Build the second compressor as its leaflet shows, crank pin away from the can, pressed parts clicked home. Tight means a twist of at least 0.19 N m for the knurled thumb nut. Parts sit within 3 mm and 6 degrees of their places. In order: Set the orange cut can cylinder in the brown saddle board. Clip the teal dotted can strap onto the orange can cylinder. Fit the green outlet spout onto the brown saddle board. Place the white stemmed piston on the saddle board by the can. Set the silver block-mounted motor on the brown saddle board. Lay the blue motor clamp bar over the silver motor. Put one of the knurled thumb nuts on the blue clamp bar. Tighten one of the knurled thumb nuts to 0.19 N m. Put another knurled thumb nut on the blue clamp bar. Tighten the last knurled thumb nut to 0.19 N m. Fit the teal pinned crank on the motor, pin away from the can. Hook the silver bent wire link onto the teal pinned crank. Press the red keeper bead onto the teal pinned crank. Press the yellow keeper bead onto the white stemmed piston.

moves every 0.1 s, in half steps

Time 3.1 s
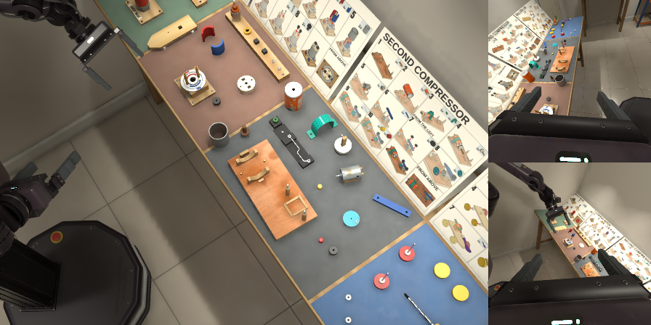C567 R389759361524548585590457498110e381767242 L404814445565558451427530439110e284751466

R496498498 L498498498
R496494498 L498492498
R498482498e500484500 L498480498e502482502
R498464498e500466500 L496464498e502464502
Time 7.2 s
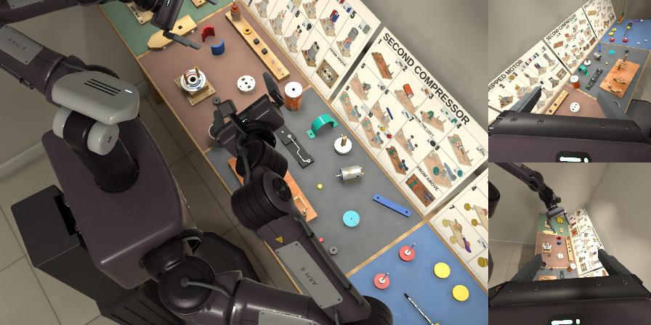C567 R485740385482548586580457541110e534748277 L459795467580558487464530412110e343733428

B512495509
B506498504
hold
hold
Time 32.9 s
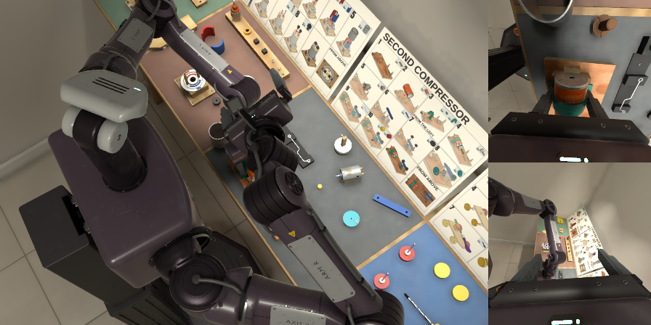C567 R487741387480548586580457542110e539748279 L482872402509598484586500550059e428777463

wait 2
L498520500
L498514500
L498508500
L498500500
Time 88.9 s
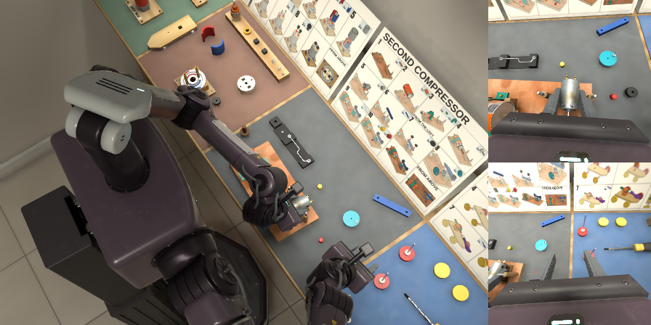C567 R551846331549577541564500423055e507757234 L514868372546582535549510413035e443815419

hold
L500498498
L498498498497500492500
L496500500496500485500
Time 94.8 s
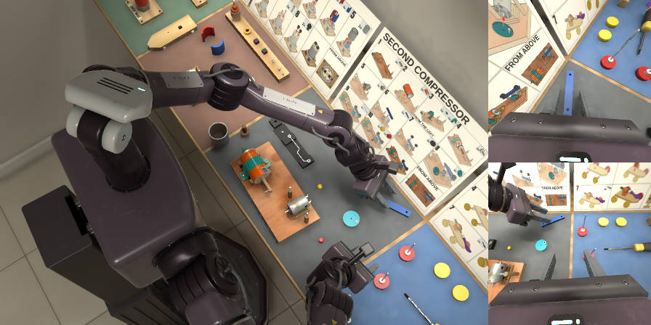C567 R551846331549577541564500423055e507757234 L575871375553579469449500414036e469790419

L515534492
L509526495
L504518497
L500512500
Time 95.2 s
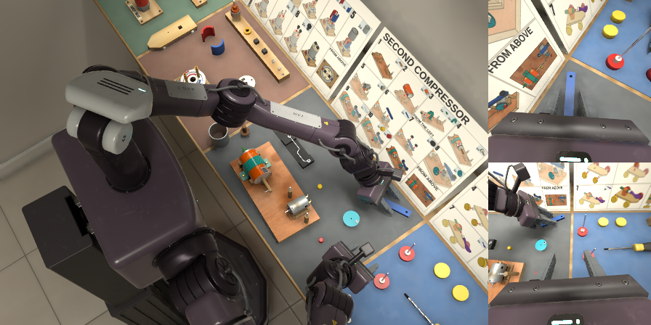C567 R551846331549577541564500423055e507757234 L578877374553579469449500414036e473790409

L496508500
hold
hold
L496496500500500498464
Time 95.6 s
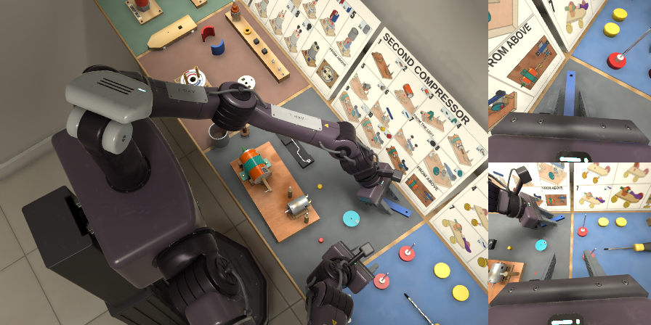C567 R551846331549577541564500423055e507757234 L578879374553579469449500414036e473790406

hold
hold
hold
hold
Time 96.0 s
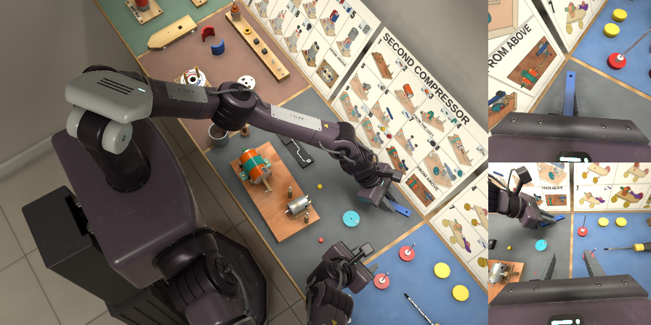C567 R551846331549577541564500423055e507757234 L578878373553579469449501414018e473790406

hold
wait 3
L494496501
L492496501
hold
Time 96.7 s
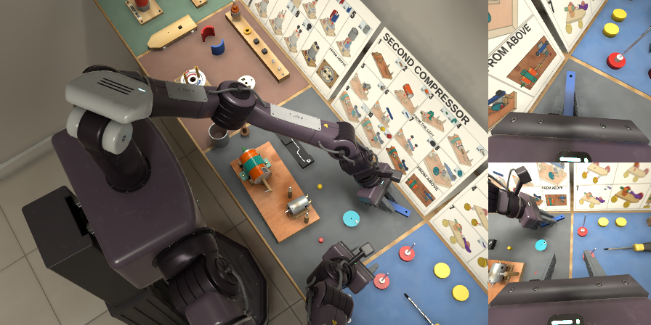C567 R551846331549577541564500423055e507757234 L578878373553579469449501414017e473791407

L494496501
hold
hold
L496490502
L494484501
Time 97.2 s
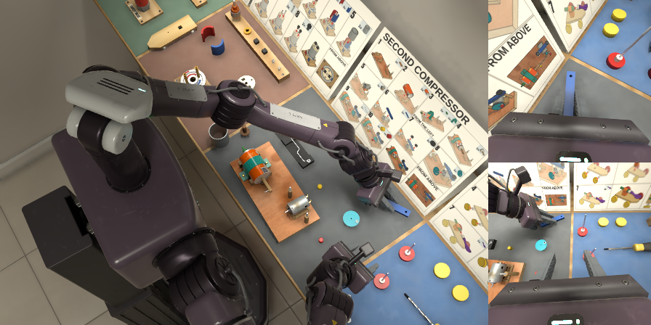C567 R551846331549577541564500423055e507757234 L577878373553579469449501414017e473791408

L482476500500504500500
L466468500500508502500
L443462501500512502500
L424460499500518500500
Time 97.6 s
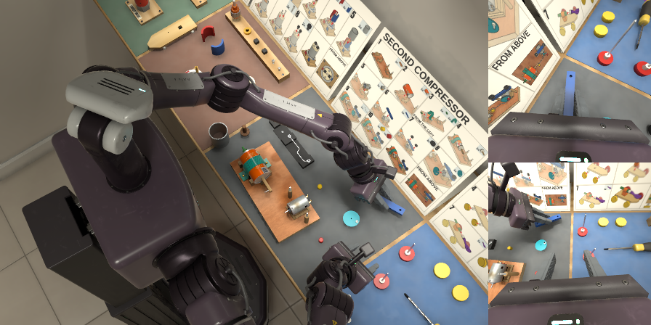C567 R551846331549577541564500423055e507757234 L571872373551579467445501417017e468791421

L405460499500522500500
L392462497500526502500e444502576
L387464498500528502500
L389464499500528502500
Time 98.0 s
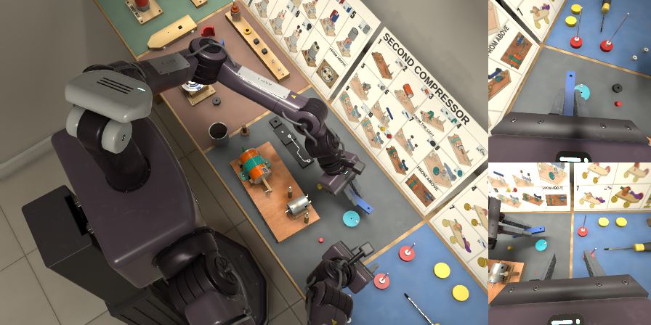C567 R551846331549577541564500423055e507757234 L549863373544580459431501428017e455791440

L390466497498528502500
L392466497498528502500
L402468498498524500500
L416472498498520500500
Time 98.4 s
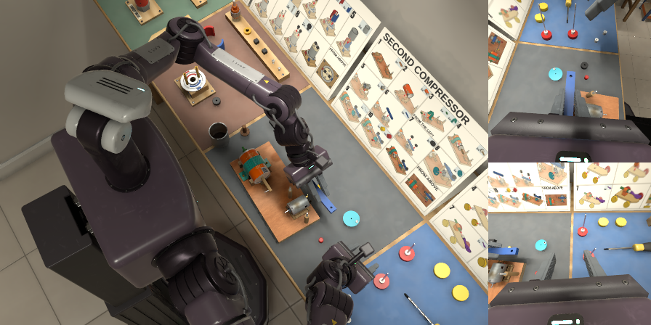C567 R551846331549577541564500423055e507757234 L526855373535579450418501443017e442788452

L438480498498516500500
L462488499498512500500
L482494500
hold
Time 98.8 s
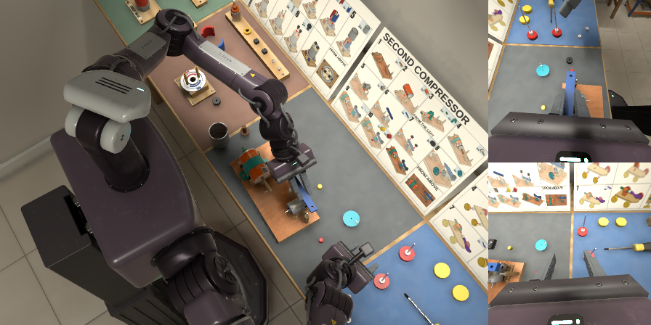C567 R551846331549577541564500423055e507757234 L516852373531579447413500450017e437786455

hold
hold
L496498500
hold
hold
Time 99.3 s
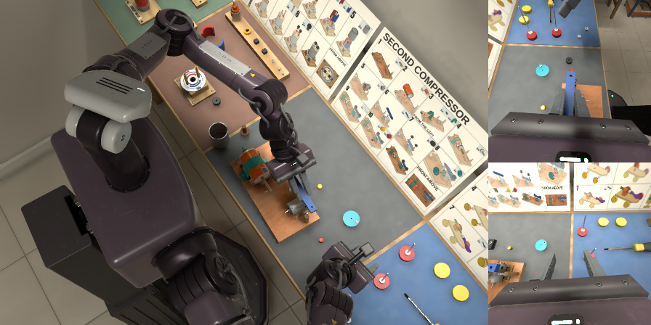C567 R551846331549577541564500423055e507757234 L516852372531579447413500450017e437786455

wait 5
L500500500
hold
hold
hold
L492502499
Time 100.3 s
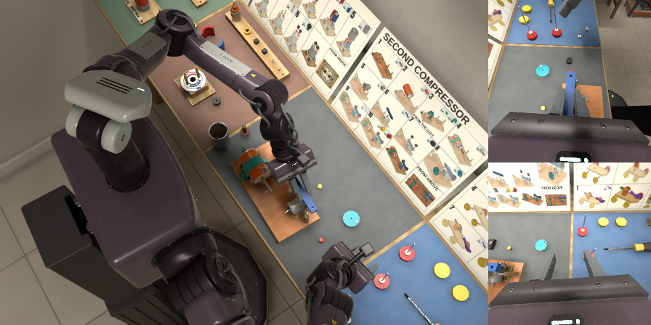C567 R551846331549577541564500423055e507757234 L517852372531579447413500450017e437786455

L489506495
L485508492
L485510492
L489510495
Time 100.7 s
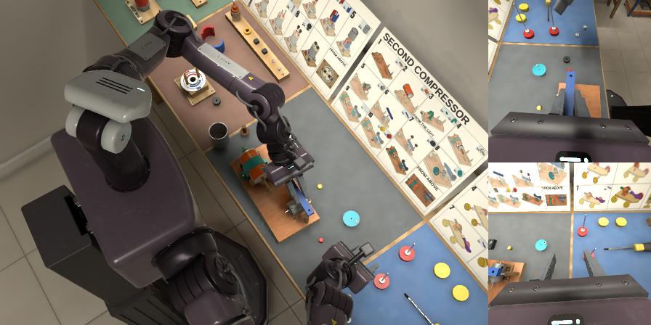C567 R551846331549577541564500423055e507757234 L514854371531579447413500450017e436787455

L492508497
L496504500500500502500
hold
hold
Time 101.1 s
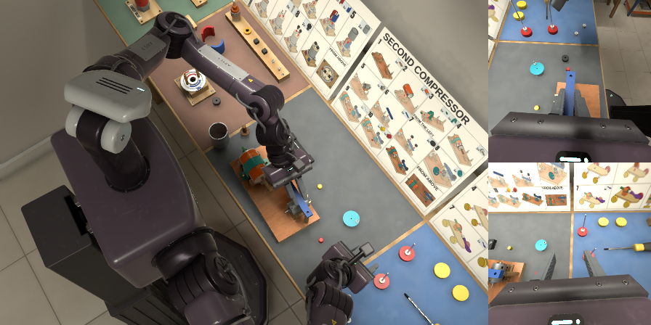C567 R551846331549577541564500423055e507757234 L514856370530579447413499450017e436788455

hold
L496502500
L496506500
L498512502
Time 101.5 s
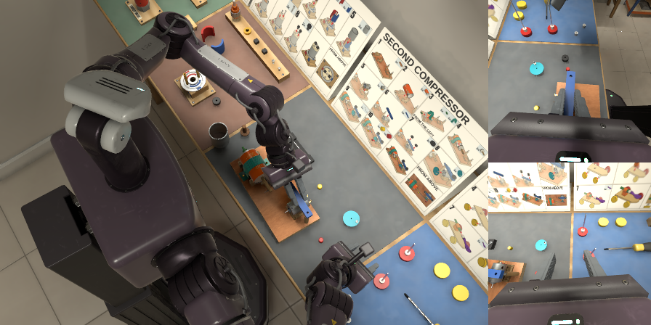C567 R551846331549577541564500423055e507757234 L514856370530579447413500450017e436788455

L498520502
L498518500
L498516500500498498500
L498514500
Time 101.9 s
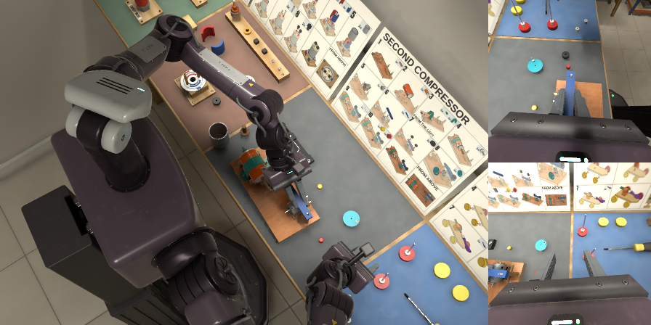C567 R551846331549577541564500423055e507757234 L514861370531579447414500450017e436790454

L498510500
hold
hold
L496502502500500500511
hold
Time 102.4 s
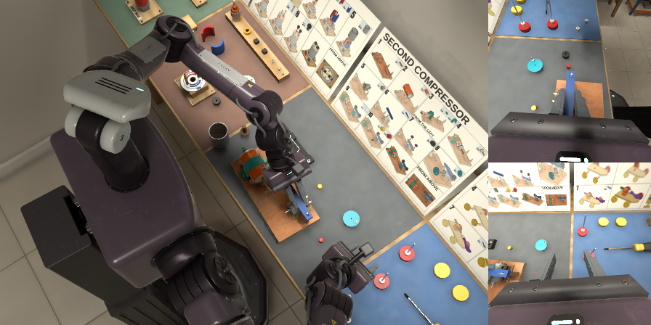C567 R551846331549577541564500423055e507757234 L514861370531579447414500449017e435790454

hold
hold
L498500500
hold
hold
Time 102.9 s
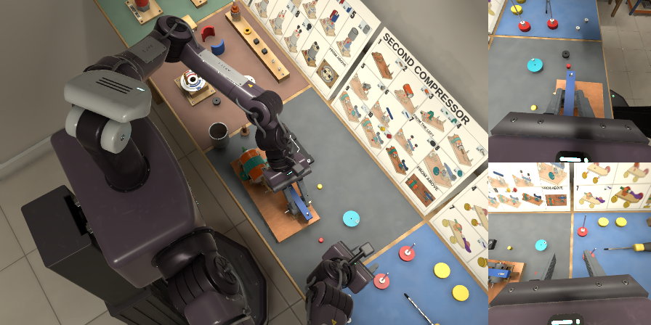C567 R551846331549577541564500423055e507757234 L514862370531579447414500449028e435790454

hold
L496496503
L493488507
L490472515
L485460522500500500516
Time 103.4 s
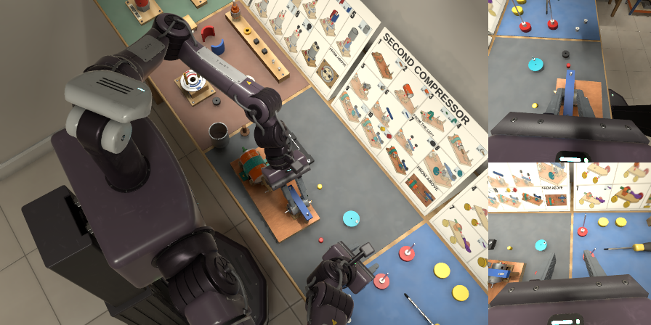C567 R551846331549577541564500423055e507757234 L513859372531579447414500449028e434789455

L476454535502500502500
L466458548503498504500
L456474567509496509500
L444490582513496512500
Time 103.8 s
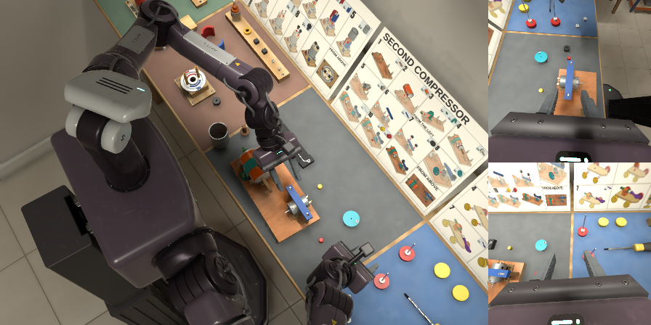C567 R551846331549577541564500423055e507757234 L506851383529582451415499448044e426782461

L436506593514494514500
L431516600518492516500
L429518602518492516500
L429518602518492516500
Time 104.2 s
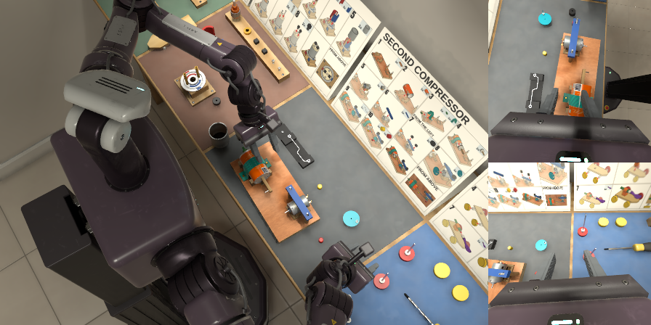C567 R551846331549577541564500423055e507757234 L491853405522590463418496443044e413774466

L427518602520492515500
L429518602520492515500
L429518602520492515500
L429518602520490515500
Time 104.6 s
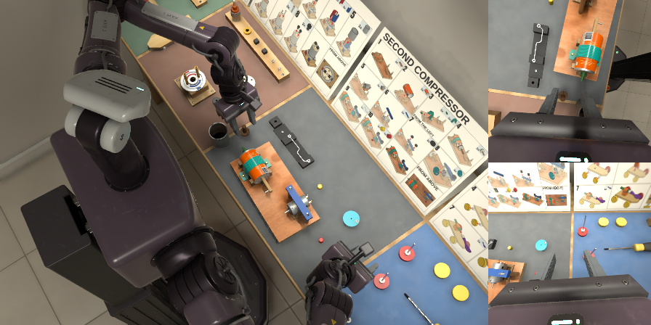C567 R551846331549577541564500423055e507757234 L476857428513597478422496437044e400768467

L429516600518490514500
L429516600518492514500
L436514593519492512500
L444512580517492510500
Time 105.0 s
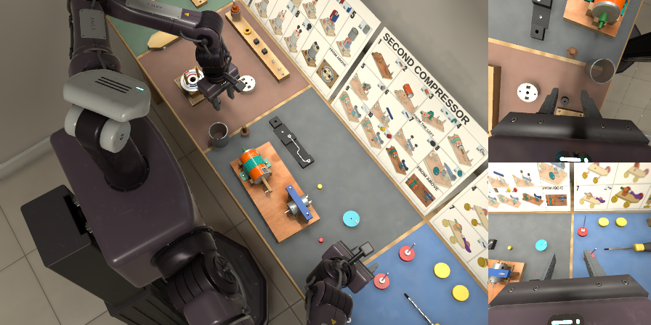C567 R551846331549577541564500423055e507757234 L462861447505599491427497432044e391764466

L459508557513494508500
L474504535509496505500
L488502517
L496500503
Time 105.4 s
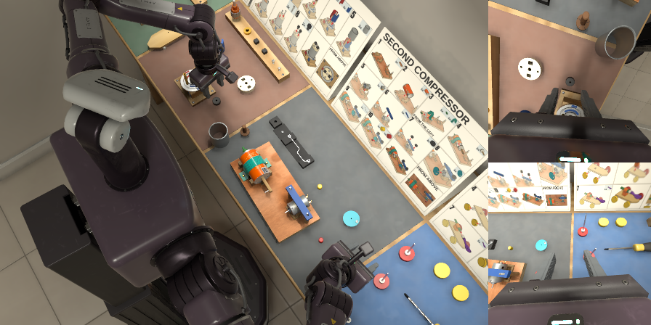C567 R551846332550577541564500423055e507757234 L454862459500600500430500429044e388762465

hold
hold
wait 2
L500498496
hold
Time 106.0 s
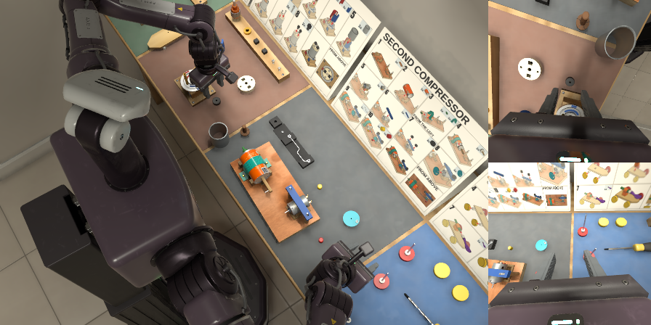C567 R551846332549577541564500423055e507757234 L454862459500600500430500429044e388762465

L500500498
L500500498
hold
hold
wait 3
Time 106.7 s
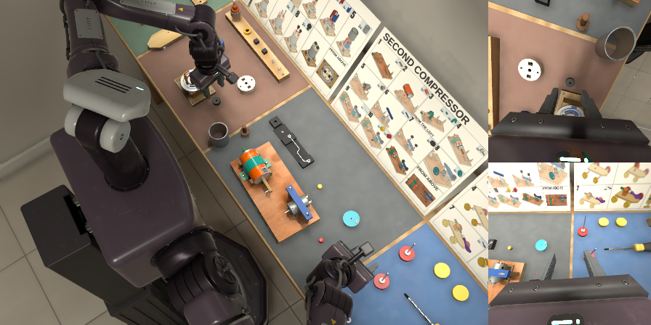C567 R551846331549577541564500423055e507757234 L455863459500600500430500429044e388762465

L498510500
L498522500
L496536498
L496546498
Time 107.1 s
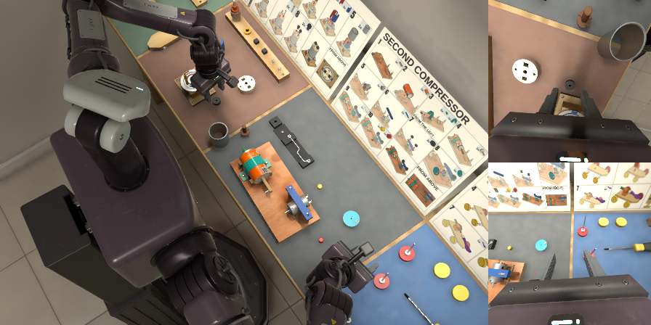C567 R551846331549577541564500423055e507757234 L454869459500600500430500429044e389764465

L498546498e520514502
L498538498e516512502
L498528500e514508502
L496524498e510508501
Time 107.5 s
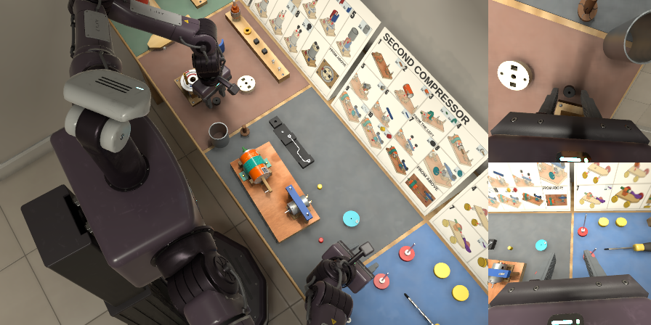C567 R551846332549577541564500423055e507757234 L454877458499600500430499429044e392767466

L500514500
L498508498
L498504498
hold
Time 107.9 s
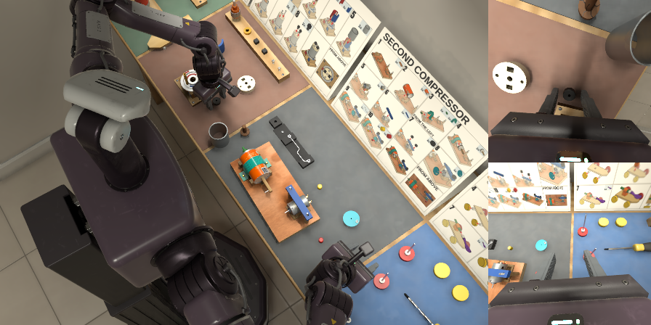C567 R551846331549577541564500423055e507757234 L454879458500600500430500429044e393768466

hold
L498498500500500500460
L498498500500500500460
L500498500500500498460
hold
L498498500500500500467
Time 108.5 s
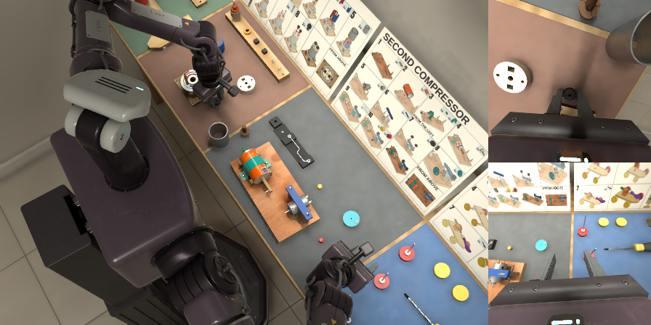C567 R551846331550577541564500423055e507757234 L454879458500600500430500429024e393767466

hold
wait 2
L498500498
hold
hold
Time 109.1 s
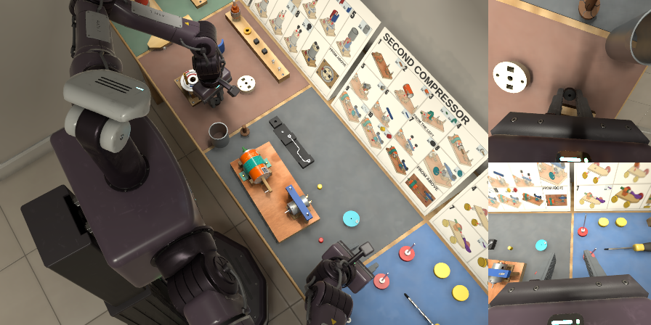C567 R551846331549577541564500423055e507757234 L454879458500600500430500429024e393767466

R485506504502498498460 L498492500
R466512514504494497460 L500482498
R441522525509488495460 L503466492500494500500
R419532535511482493460 L508448485500488500500
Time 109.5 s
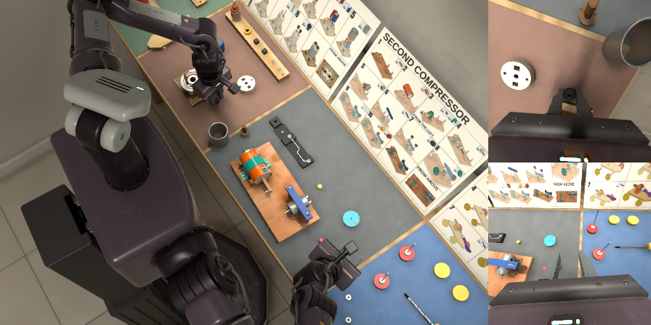C567 R544849335549574546568501427036e507759234 L455875458500600500431500428024e392766466

R406538541513480490464 L517430474502478500500
R396542544516480488500 L525422461500468500500
R394544544516480486500e493590521 L535428448500456500500
R396542544516480486500 L544442435500444502500
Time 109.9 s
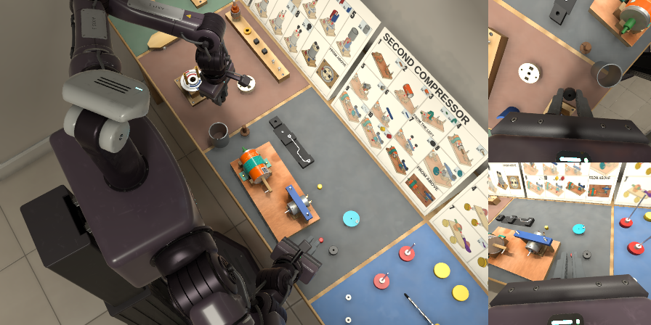C567 R519859346546563563580502440001e506776237 L462858448501600500456501410024e393764466

R404538543514482486500 L554462422500432502500
R415534536512484487500 L559482410500424500500e596510508
R436524527509488491500 L562494405500420500500e614494504
R460516515507492495500 L564496403500418500500e626482495
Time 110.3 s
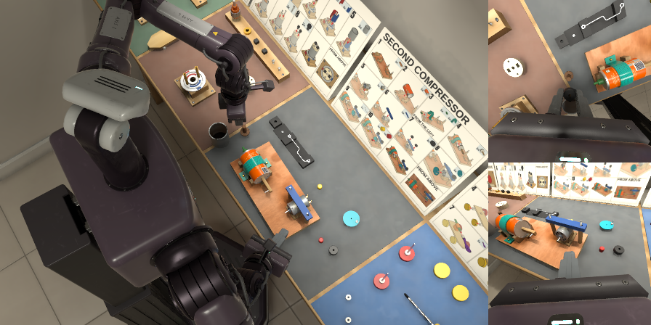C567 R502866353543554572586500449000e500792243 L475854428500600500512500401024e414766468

R481508506 L562498403500416500500e631476482
L562498403500416500500e631466470
L562498403498416500500e626464455
R498498498 L562498405500416498500e620472440
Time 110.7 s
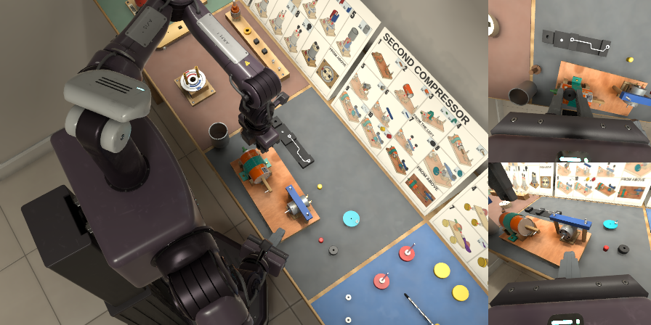C567 R501867354543553573586500450000e499794244 L490854407500600500569500428024e443759461

L562498405500416498500e607486432
L562498405498416500500e593490429
L555498414498424500500e577500429
L547496425500436498500e563502433
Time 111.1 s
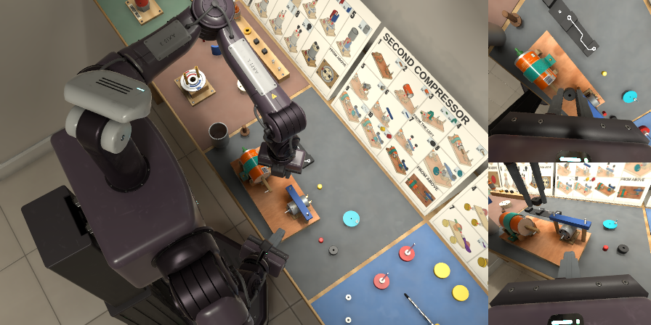C567 R501867353543553573586500450000e499794243 L503854387499600500598501480024e464757445

L533498446500452498500e545496447
L520496468500468498500e524496469
L508498487e512500483
L500500498498496500500
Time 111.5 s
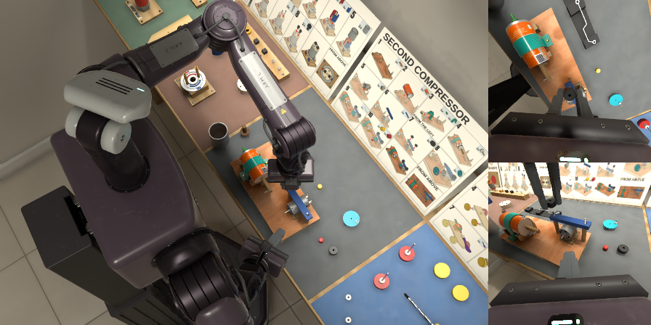C567 R501867353543553573586500450000e499794244 L507854380500600501600500499024e471756437

hold
hold
hold
L496498500
R498500500
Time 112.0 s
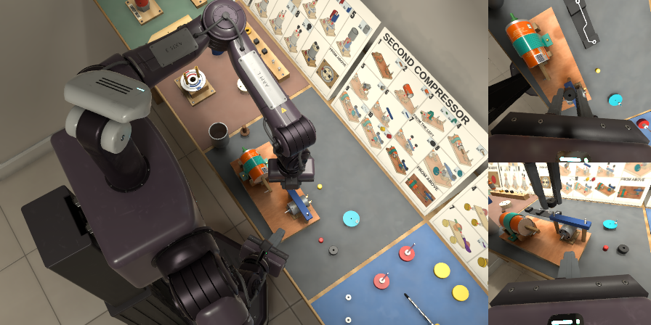C567 R501867353543553573586500450000e499794243 L508854380500600500600500500024e471756438

hold
hold
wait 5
L496500502
L496500503
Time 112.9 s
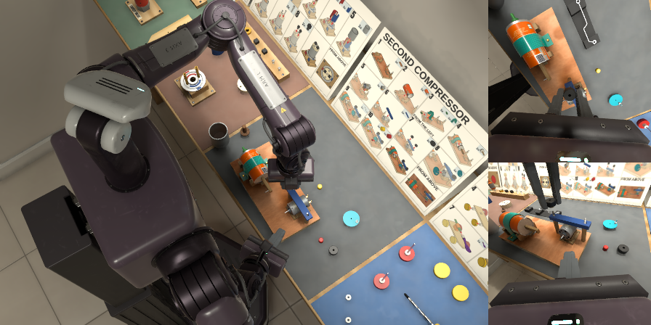C567 R501867353543553573586500450000e499794243 L507854381500600500600500500024e470756438

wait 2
L498498500
R498500500
R498508500 L498502500
R496518500 L498508500
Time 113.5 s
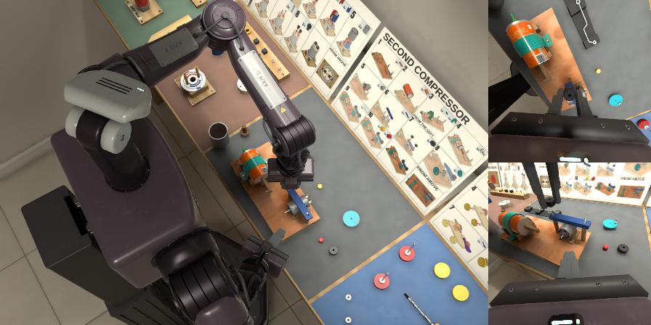C567 R501868353543553573586500450000e499794244 L507854381500600500600500500024e470757438

R496528502 L498508500
R496532502 L498506500
R496526502
R496518500
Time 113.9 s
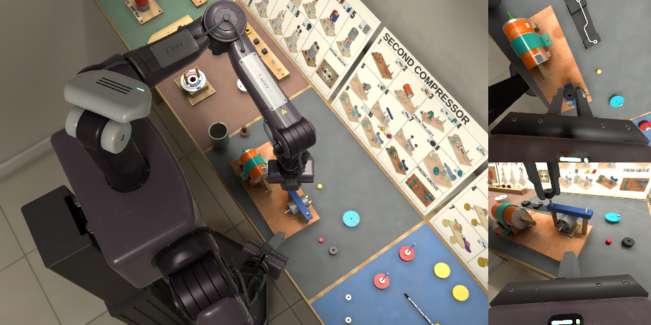C567 R501874354543553573586500450000e498797246 L508856381500600500600500500024e471758437

hold
L498500502502498500500
hold
L498500500500500500500
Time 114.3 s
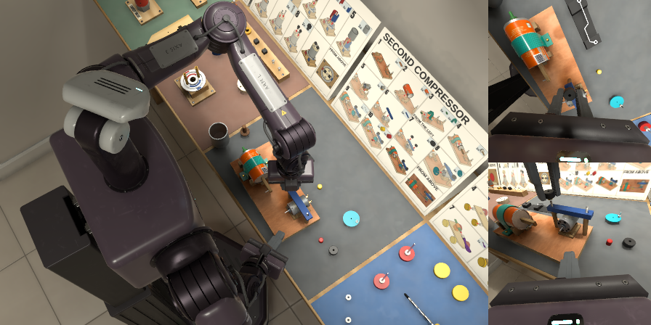C567 R501874354543552574586500450000e498798246 L507856381500600501600500501024e471758437

hold
R496512498 L498502502
L498506502
R497512496496498502500 L498510502
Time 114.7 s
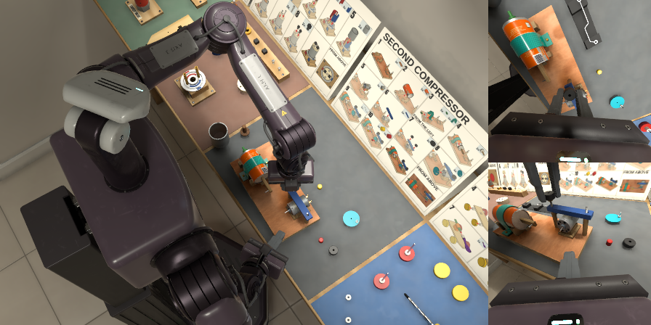C567 R501874354543551574586500450000e498798246 L507857381500600501600500501024e471758437

R497512496 L498514500
L498514500
L498508502
L498506502
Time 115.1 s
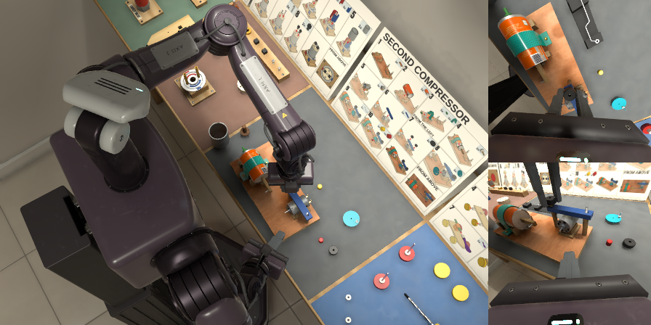C567 R501874354543551575587500450000e498797246 L507859380500600500600500500024e471759436

hold
hold
L498506502498546500500
L498506502500590500500
